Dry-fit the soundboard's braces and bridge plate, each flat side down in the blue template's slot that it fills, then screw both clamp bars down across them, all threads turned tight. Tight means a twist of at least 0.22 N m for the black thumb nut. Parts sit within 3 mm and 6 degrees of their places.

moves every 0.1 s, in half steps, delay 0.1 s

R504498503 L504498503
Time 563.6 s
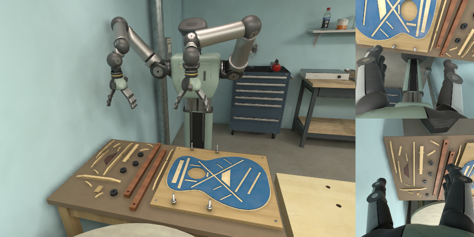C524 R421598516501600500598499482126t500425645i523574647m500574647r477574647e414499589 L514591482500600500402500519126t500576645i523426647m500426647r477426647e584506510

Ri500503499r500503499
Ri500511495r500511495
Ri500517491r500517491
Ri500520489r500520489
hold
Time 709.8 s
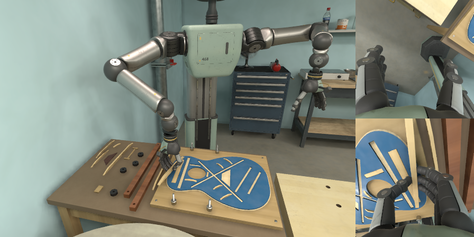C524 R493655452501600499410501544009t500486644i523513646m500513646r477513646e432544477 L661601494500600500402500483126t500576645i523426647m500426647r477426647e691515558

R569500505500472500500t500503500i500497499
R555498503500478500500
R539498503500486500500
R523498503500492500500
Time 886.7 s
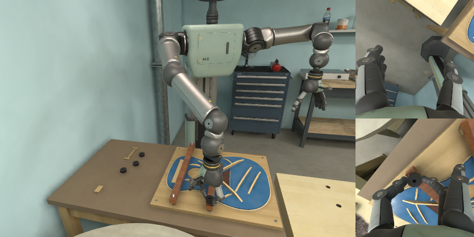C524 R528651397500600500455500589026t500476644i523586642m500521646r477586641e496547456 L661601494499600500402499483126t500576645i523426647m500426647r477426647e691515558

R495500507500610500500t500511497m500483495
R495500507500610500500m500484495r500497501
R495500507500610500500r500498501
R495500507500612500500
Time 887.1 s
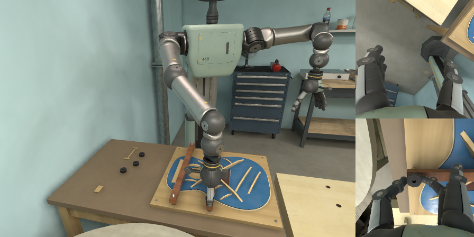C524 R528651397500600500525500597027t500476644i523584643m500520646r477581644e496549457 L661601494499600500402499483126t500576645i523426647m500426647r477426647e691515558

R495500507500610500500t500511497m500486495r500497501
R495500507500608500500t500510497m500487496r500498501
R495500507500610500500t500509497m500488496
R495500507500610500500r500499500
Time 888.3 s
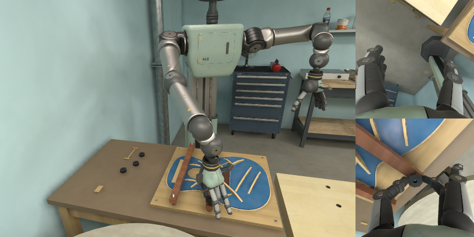C524 R528651396501600500540500409027t500478644i523584643m500522646r477578645e496556459 L661601494499600500402499483126t500576645i523426647m500426647r477426647e691515558

R499502508500612502500t500508498m500483495
R499502508500610500500t500507498m500484495
R497502508500608500500m500485495
R497502508500610500500t500506498
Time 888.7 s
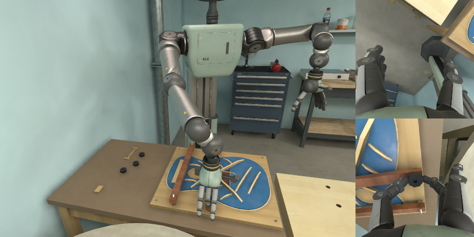C524 R528651396501600500460500408027t500478644i523584643m500522646r477578645e495558460 L661601494499600500402499483126t500576645i523426647m500426647r477426647e691515558

R497502510500600500500m500486496
R497502510500564500500t500507498m500485495
Rt500508498m500483495
R499502508
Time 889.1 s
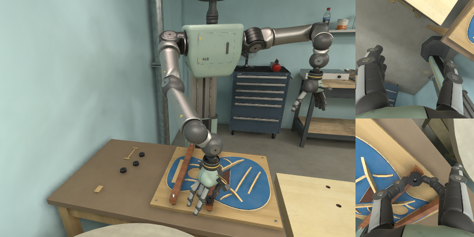C524 R528651397500600499415500447027t500478644i523584643m500522646r477578645e493561461 L661601494499600500402499483126t500576645i523426647m500426647r477426647e691515558

Rm500483495
R499502506t500506498i500504498m500487496
R499500504t500502499i500501499m500495499
R498498500500494500500t500499500i500499500m500501500
R500498500500484500500i500499501
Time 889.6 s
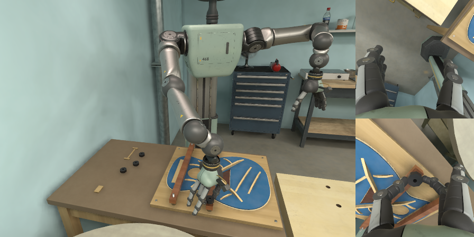C524 R528651396500600500415500447027t500477644i523585642m500522646r477578645e494561461 L661601494499600500402499483126t500576645i523426647m500426647r477426647e691515558

R500498502500470500500t500499500m500501500
R498498502500440498500t500499500m500501500
R498496500500412498500t500496500i500502499m500503500r500505498
R498496500500398500500i500503498m500503500
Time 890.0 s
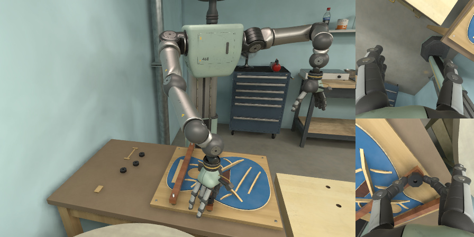C524 R528651396500600500431500427030t500476644i523585643m500524646r477578645e495560460 L661601494499600500402499483126t500576645i523426647m500426647r477426647e691515558

R498494502498394500500t500497500r500504498
R497496504500396498500t500498500m500501500
R497496504500396498500i500506496r500509494
R499496504500396500500i500512491r500513492
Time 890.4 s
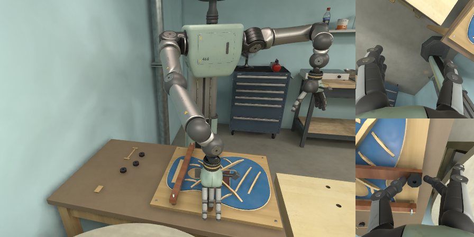C524 R528651396501600500512500401037t500472644i523585643m500527646r477582643e497557459 L661601494499600500402499483126t500576645i523426647m500426647r477426647e691515558

R495498505500396500500i500511492r500513492
R497496504500394500500i500507495r500510493
R497496504500394500500i500512491r500508494
R499496504500394500500i500510492r500507495
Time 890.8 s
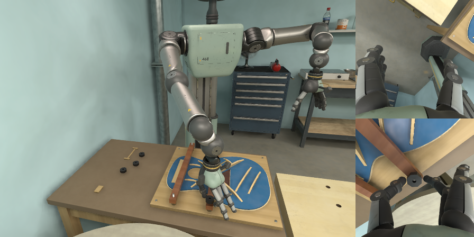C524 R528651396500600500579500438037t500472644i523593637m500527646r477596634e498555459 L661601494499600500402499483126t500576645i523426647m500426647r477426647e691515558

R497498506500396500500i500507494r500505496
R497498506500394500500i500504496m500501500
R495496505500396500500i500502498
R497496504500396500500
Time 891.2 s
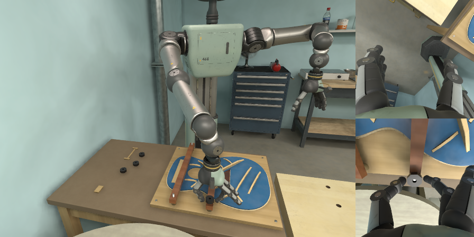C524 R528651396500600500600500502037t500472644i523601631m500527646r477602630e499554458 L661601494499600500402499483126t500576645i523426647m500426647r477426647e691515558

R497498506500394500500
R497498506500396500500
R495498505500396500500e509486495
R496498502500394500500
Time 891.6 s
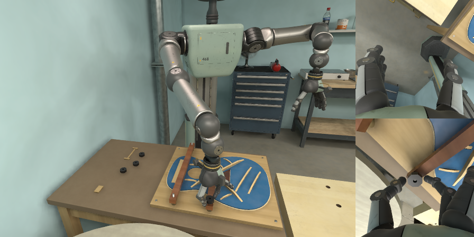C524 R528651396500600500570500572038t500472644i523603629m500528646r477602629e499553458 L661601494499600500402499483126t500576645i523426647m500426647r477426647e691515558

R497496504500394500500
R497496504500396500500
R495498505500394500500
R497498504500394500500
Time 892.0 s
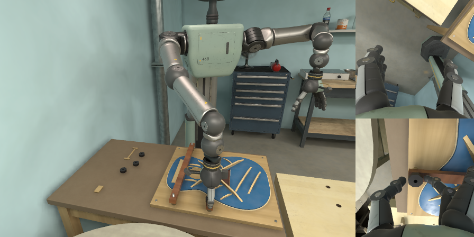C524 R528651396500600500498500600038t500472644i523603629m500528646r477602629e498550457 L661601494499600500402499483126t500576645i523426647m500426647r477426647e691515558

R499498504500396500500
R499496504500394500500
R498496502500394500500
R498498502500396500500
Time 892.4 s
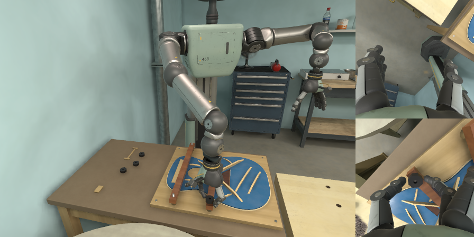C524 R528651396500600500427500569038t500472644i523603629m500528646r477602629e497546456 L661601494499600500402499483126t500576645i523426647m500426647r477426647e691515558

R498496502500404500500
R497496504500440500500
hold
hold
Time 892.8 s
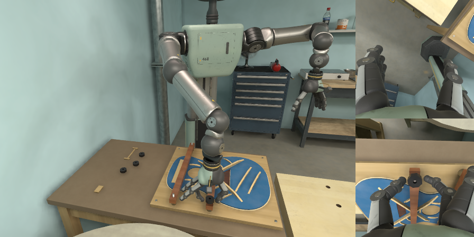C524 R528651396500600500401500510038t500472644i523603629m500528646r477602629e496543455 L661601494499600500402499483126t500576645i523426647m500426647r477426647e691515558

R498498502500500500500
hold
hold
R497500506500502498500t500501500m500499500
